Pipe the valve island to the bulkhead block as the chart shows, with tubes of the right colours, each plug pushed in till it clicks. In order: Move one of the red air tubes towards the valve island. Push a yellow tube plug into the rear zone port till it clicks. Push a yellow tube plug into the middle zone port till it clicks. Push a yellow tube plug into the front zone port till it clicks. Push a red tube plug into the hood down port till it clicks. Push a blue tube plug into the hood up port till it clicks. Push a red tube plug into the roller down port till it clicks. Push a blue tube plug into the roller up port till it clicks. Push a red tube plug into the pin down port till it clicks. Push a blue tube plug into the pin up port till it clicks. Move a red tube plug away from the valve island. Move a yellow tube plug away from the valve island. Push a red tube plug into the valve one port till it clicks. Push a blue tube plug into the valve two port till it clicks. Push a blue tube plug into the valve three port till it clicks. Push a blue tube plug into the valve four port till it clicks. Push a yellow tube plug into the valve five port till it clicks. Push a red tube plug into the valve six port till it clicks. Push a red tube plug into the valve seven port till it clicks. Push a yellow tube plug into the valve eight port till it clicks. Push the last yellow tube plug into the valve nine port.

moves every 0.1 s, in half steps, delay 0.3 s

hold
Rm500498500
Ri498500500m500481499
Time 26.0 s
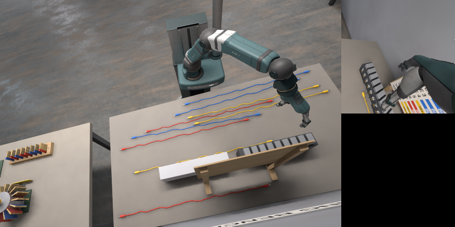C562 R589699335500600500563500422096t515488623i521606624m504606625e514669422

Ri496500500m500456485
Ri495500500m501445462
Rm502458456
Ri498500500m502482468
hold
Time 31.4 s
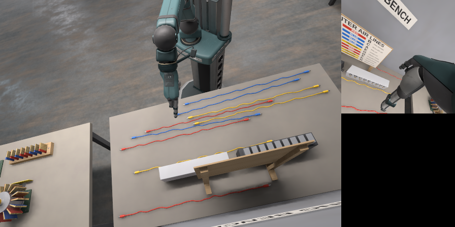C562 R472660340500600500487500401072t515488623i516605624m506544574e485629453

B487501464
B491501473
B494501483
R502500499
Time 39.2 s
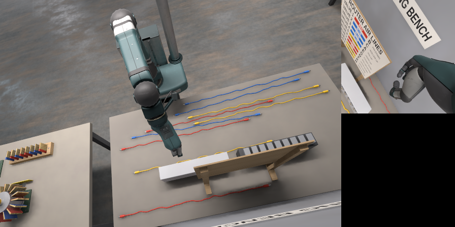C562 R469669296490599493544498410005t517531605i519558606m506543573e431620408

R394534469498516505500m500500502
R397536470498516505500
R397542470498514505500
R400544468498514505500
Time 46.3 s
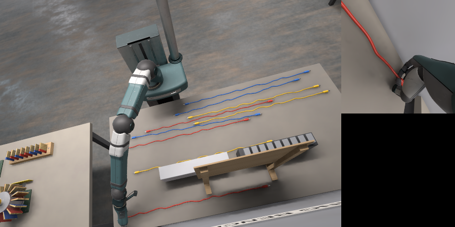C562 R377797232465593492517498401000t517538603i519556604m507544566e406699335

R493458508499498503500t502505498i501495499m500501499
R494428506496496505500t501505498i500496499
R492406507493494508500t501503499i500498500
R492396507491494509500t501502500i500499501
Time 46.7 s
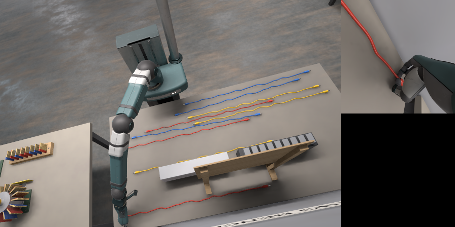C562 R377796234465593493517500402000t517538605i519555605m507544563e406695335

R490392508488494511500t501503499i500498500
R490392508487492514500t501505498i500497499
R490392508488492516500t501504498i500497499
R489394508486492517500
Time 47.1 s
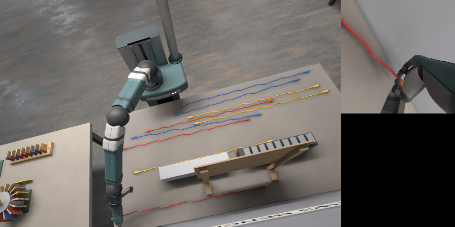C562 R375777235460591487521495402000t517537606i519555606m507545562e406679338

R488394507485492518500m500500501
R488394507483492519500t501504499
R488394507484492520500
R487394509486494519500
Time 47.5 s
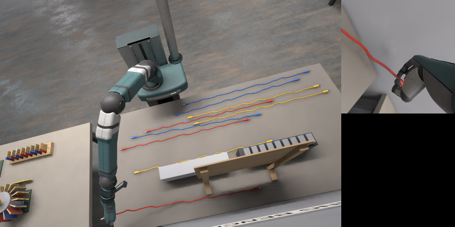C562 R373754236451584475528488405000t517537606i519555607m507545562e408662346

R488392511486494519500
R490394510486494519500
R492396511486494521500
R492396511486496521500
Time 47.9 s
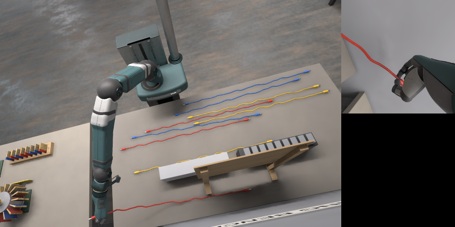C562 R370730237442572463535481408000t516537606i519555607m507545563e409649355

R492394514487496518500
R492394514487496518500
R494394515489498517500
R494394515489498517500
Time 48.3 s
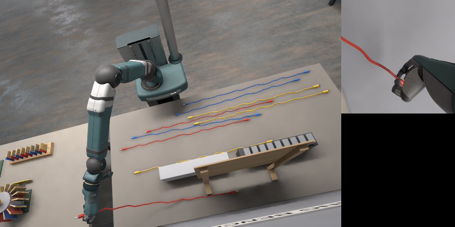C562 R369707239434558453542477412000t516537606i519555607m507545563e412640364

R495394516489498517500
R496394518491498516500
R496396518491498516500
R496396518491500516500
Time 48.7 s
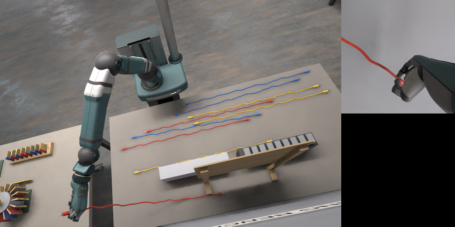C562 R367683242428545447547476415000t516537606i519555607m507545563e414633373

R496402518493500515500
R497408520494500515500
R497416520493500513500
R498422522493500513500
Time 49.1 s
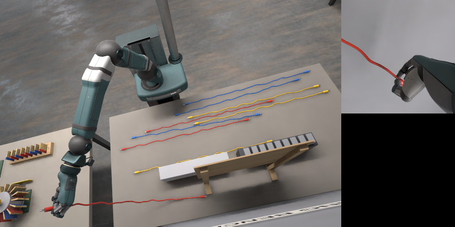C562 R366660246424532444551476417000t516537606i519555607m507545563e417628381

R496428523495502512500
R496432523497502511500
R496438525499502510500
R497444527499502510500
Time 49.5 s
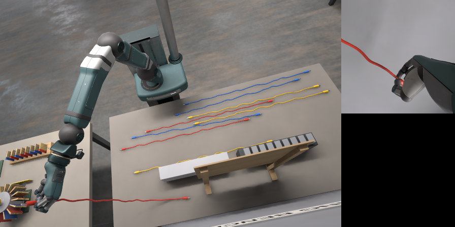C562 R366641250421521443553478418000t516537606i519555607m507545563e418625387

R495446528499502510500
R496452530499502510500
R495454532500502509500
R494458535501504506500
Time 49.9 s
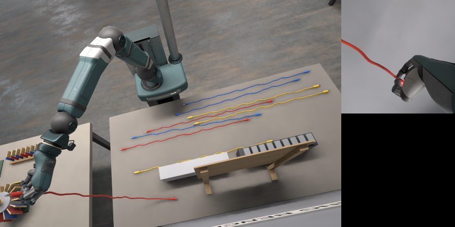C562 R365627255419514443554480418000t516537607i519555607m507545563e420623392

R492462539501504506500
R489466542502504508500
R489472551505506509500
R489476563508506507500
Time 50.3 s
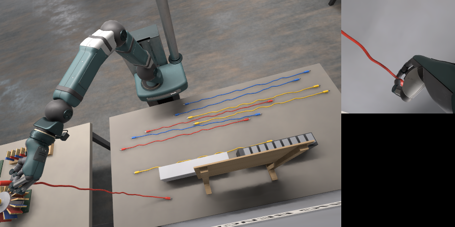C562 R364617262417509445554484417000t516537607i519555607m507545563e421621398

R488478575510508506500
R490482578511508503500t502505497i501496498
R494490551508506502500t502506497i501495498
hold
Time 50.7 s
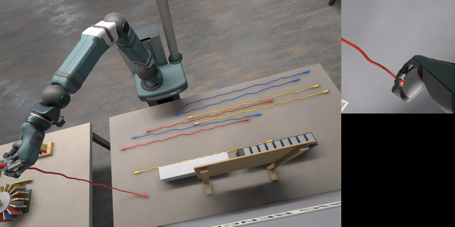C562 R362611273415505448552490415000t517537607i519555607m507545563e424620407

R496502500m500500499
Rt501504498i500497499
hold
R501498511502502499500m500500501
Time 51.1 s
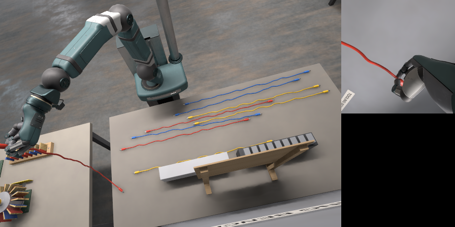C562 R362608284413506451549496413000t517537606i519554607m507545563e427619414

R500496546510504501500
R503492585517506502500
R509488604522506499500t501505498
R508492598527506495500t502506497i501496498
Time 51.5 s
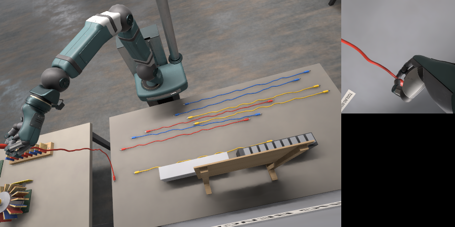C562 R361609285413507451549496413000t517537607i519554607m507545563e427619415

R505496575532506492500t502507497i501495498m500500499
R503498560536504487500t502508496i501494497
R505500559537504484500i501493497
R508500560535504485500t502509495i502493496
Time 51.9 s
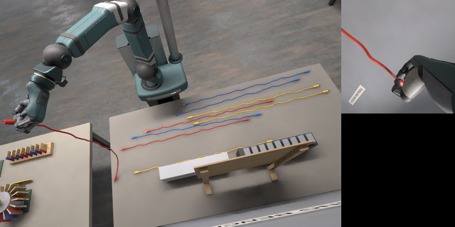C562 R363607304411514456545509411000t517537607i519555607m507545563e433620428

R509498561532504487500
R507500558528504489500i501493496
R505502547522504490500t501509495
R505500534516502491500
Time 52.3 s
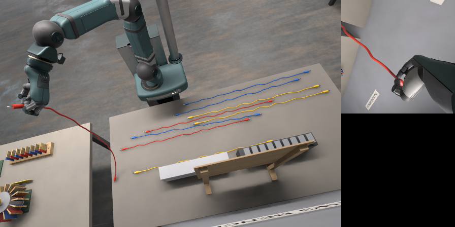C562 R365608318412532464545528415000t517538607i519554607m507545563e434620429

R501500518511502494500
hold
Rt501507497i501495498
Rt501504498i500497499
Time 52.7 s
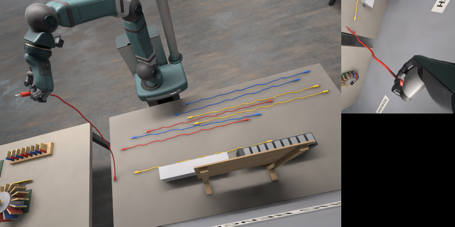C562 R367608328414543472546538420000t517538607i519554607m507545563e435620429

hold
Rm500500501
Rt501505497
Ri501496498
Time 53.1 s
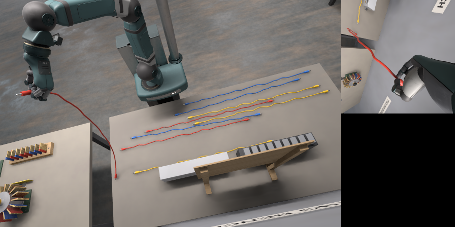C562 R367608329415545473546539420000t517538607i519554608m507545563e434620428

hold
R504500500500498500500
R515506499506494499500
R526512497512490498500
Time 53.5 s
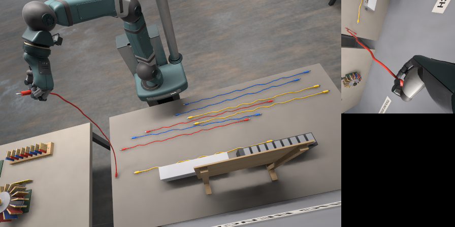C562 R367608329415545473546539420000t517537607i519555608m507545563e434620428

R540520494516486496500
R553528494518482495500
R565534494522478495500
R572538495525474495500t501506497i500495498
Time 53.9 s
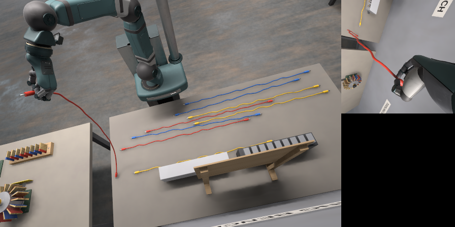C562 R370610329416546472549542424000t517537607i519555608m507545563e434620428

R577542494527472495500t501507496i501494497
R578544496525472495500t501508496m500500499
R578544496526472497500t502509495i502493496
R579546498526470497500t502510495i502492496
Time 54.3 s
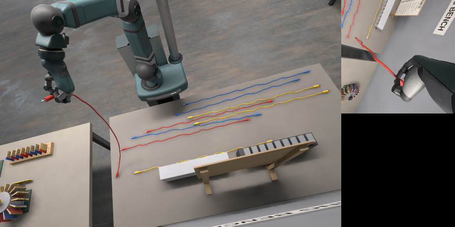C562 R382617327422553467561551440000t517538607i519554608m507545563e433620429

R580548497524470498500
R581550499522470499500
R583550502522468499500i499492495
R587554500519468501500
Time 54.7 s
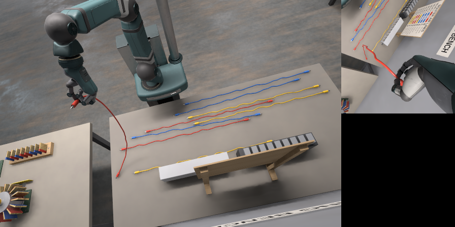C562 R398627327431561462572559464000t518538607i521554608m507545563e431620429

R589558488513466502500
R590560478505466502500
R594560476501466502500
R596560484499466503500
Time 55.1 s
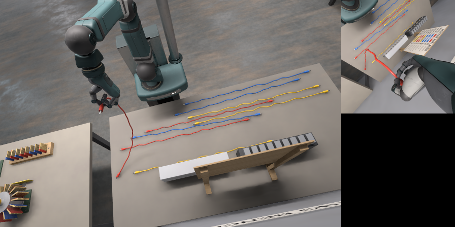C562 R414638327440567457577563491000t518538607i520554608m507545563e429620430

R596562493499466503500
R598562499499466503500
R599562505498466501500
R597564511498466501500
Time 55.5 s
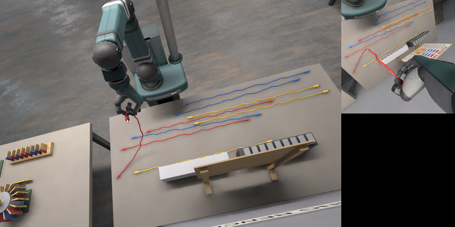C562 R432651322450567445575565512000t518538607i520554608m507545563e426620429

R594564522499466503500
R592564530501466502500
R589566533501468502500
R586568537498468501500
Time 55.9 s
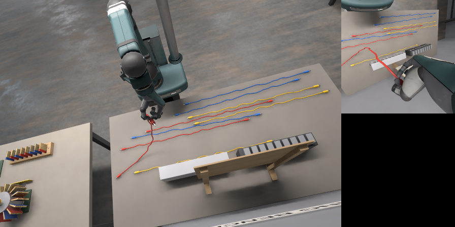C562 R452664322464565434569567529000t518538607i520554608m507545563e424620429

R581568544498468501500
R577570549497468499500
R576572547495468498500
R576570543490470494500
